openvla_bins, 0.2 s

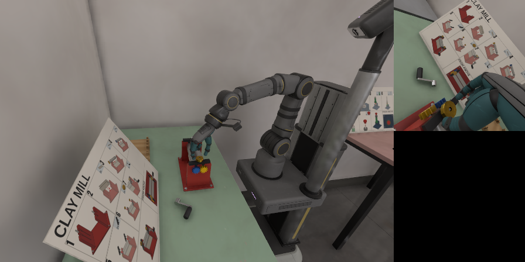R 10 86 651, -5 88 48, -86 20 -46, 23, tips 13 15 104, 13 64 106, 6 37 62. Base. Camera 536, 5 -87 -48

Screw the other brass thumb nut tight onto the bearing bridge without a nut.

128 126 127 128 128 128 72 128 128 128 128 128 128 128 128 128 128 128 128
